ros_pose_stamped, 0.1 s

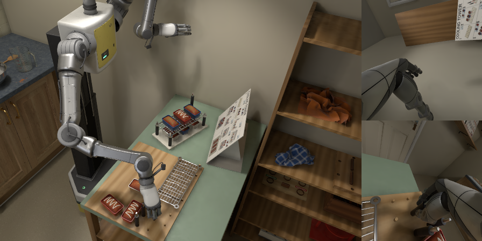R 607 -618 79, 0 0 -100, 57 -82 0, 11, tips 17 39 134, 25 65 135, 6 66 135, -11 60 132. L 456 230 515, 31 88 -37, -92 18 -35, 104, tips 9 10 133, 25 -112 135, 6 -113 135, -11 -113 131. Camera 836 -1297 1245, -16 74 -66, 96 27 7
right_pose: {position: {x: 0.6069, y: -0.6179, z: 0.0792}, orientation: {x: -0.954, y: -0.300, z: -0.001, w: 0.002}}
right_gripper: {position: 0.0107}
right_thumb: {thumb_x: 0.0166, thumb_y: 0.0387, thumb_z: 0.1337}
right_index: {index_x: 0.0254, index_y: 0.0652, index_z: 0.1351}
right_middle: {middle_x: 0.0061, middle_y: 0.0659, middle_z: 0.1351}
right_ring: {ring_x: -0.0112, ring_y: 0.0601, ring_z: 0.1317}
left_pose: {position: {x: 0.4564, y: 0.2303, z: 0.5152}, orientation: {x: -0.599, y: 0.570, z: 0.229, w: 0.514}}
left_gripper: {position: 0.1037}
left_thumb: {thumb_x: 0.0088, thumb_y: 0.0099, thumb_z: 0.1331}
left_index: {index_x: 0.0249, index_y: -0.1125, index_z: 0.1348}
left_middle: {middle_x: 0.0065, middle_y: -0.1125, middle_z: 0.1353}
left_ring: {ring_x: -0.0114, ring_y: -0.1133, ring_z: 0.1313}

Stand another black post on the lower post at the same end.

right_pose: {position: {x: 0.6065, y: -0.6167, z: 0.1035}, orientation: {x: -0.954, y: -0.299, z: 0.000, w: 0.002}}
right_gripper: {position: 0.0000}
right_thumb: {thumb_x: 0.0177, thumb_y: 0.0517, thumb_z: 0.1297}
right_index: {index_x: 0.0239, index_y: 0.0564, index_z: 0.1321}
right_middle: {middle_x: 0.0061, middle_y: 0.0610, middle_z: 0.1331}
right_ring: {ring_x: -0.0112, ring_y: 0.0605, ring_z: 0.1317}
left_pose: {position: {x: 0.4562, y: 0.2304, z: 0.5152}, orientation: {x: -0.599, y: 0.570, z: 0.229, w: 0.514}}
